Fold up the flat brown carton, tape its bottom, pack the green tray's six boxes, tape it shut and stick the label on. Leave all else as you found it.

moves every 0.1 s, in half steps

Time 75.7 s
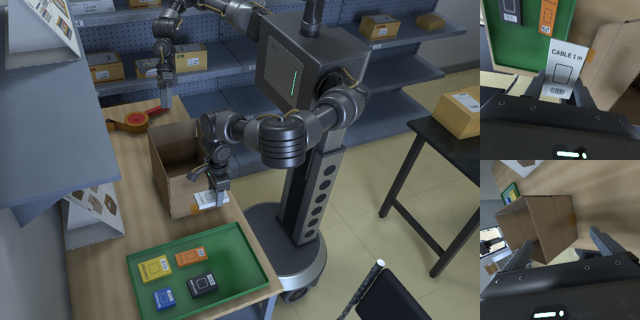C543 R445726550507581441466557575110e453650649 L498732448500600500459500591053e537639407

L451422568
L452442585
L449458601
L449474612e429478592
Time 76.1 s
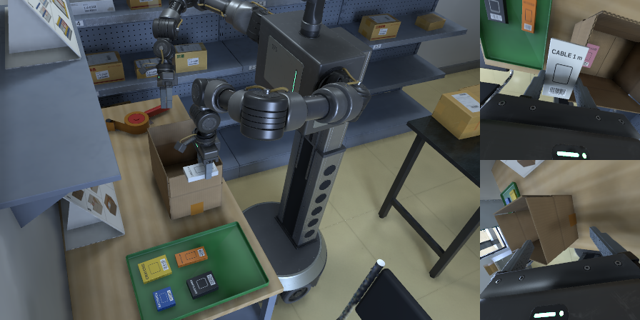C543 R445726550507581441466557575110e453650649 L488721466500600500459500591053e526630420

L451488616
L451498616
L451506616
L450510614
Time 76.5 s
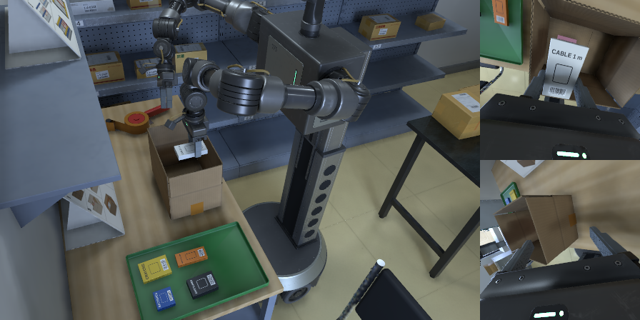C543 R445726550507581441466557575110e453650649 L478721489500600500459500591053e512630440

L450514614
L449514612
L453512606e466514612
L464508585e478508592
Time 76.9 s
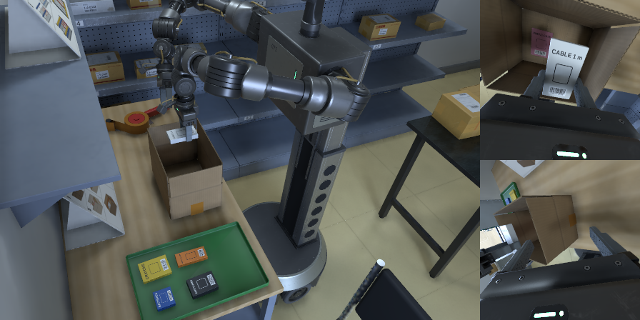C543 R445726550507581441466557575110e453650649 L468724511501600500459500591053e503634462

L478506549
L490502519
L497500503
hold
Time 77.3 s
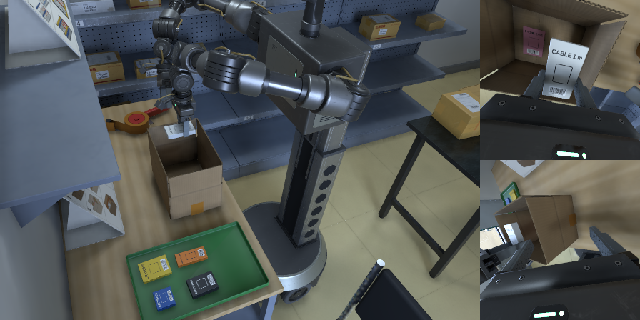C543 R445726550507581441466557575110e453650649 L466724515500600500459500591053e501634469

hold
hold
L500514500
L501532497
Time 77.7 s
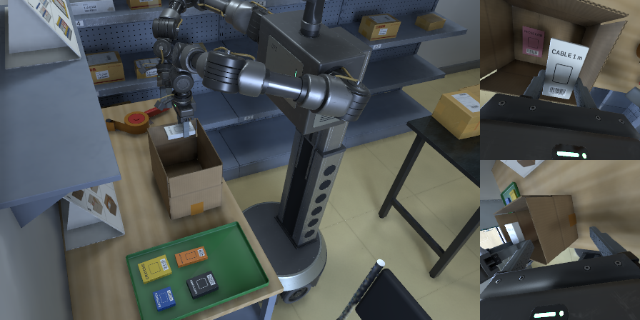C543 R445726551507581441466557574110e453650649 L466726515500600500459500591053e501635469

L501554497
L499568498
L500590500
L501604502
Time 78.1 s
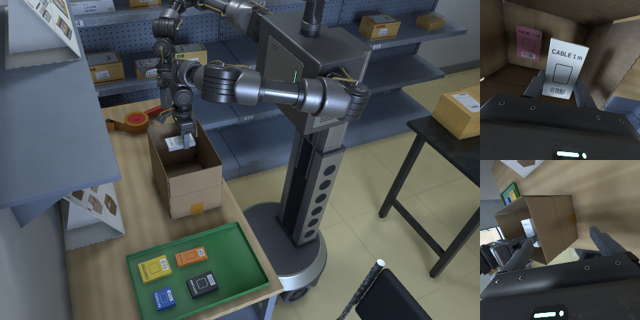C543 R445726550507581441466557575110e453650649 L466741515500600500459500591053e499644470

L503614501
L502612499
L501614497
L500612500e504592516
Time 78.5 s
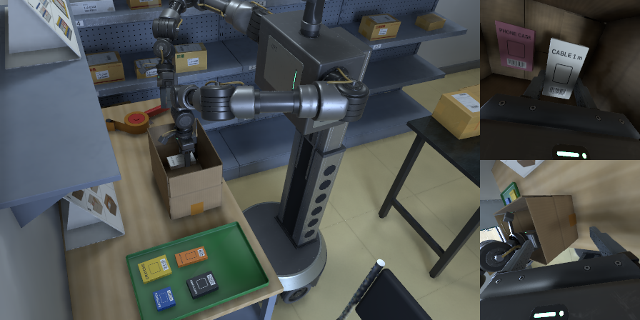C543 R445726550507581441466557575110e453650649 L466764515501600500459500591053e498661473

L500598500e506590515
L502586499e511586511
L500560500e510562509
L502540499500500500512
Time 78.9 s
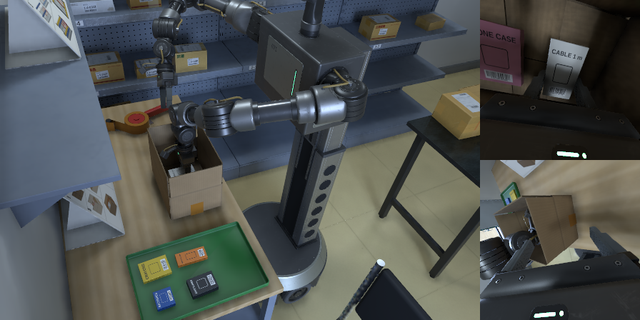C543 R445726550507581441466557575110e453650649 L466780515500600500459500591053e500678476

L500518500
L500508500
hold
hold
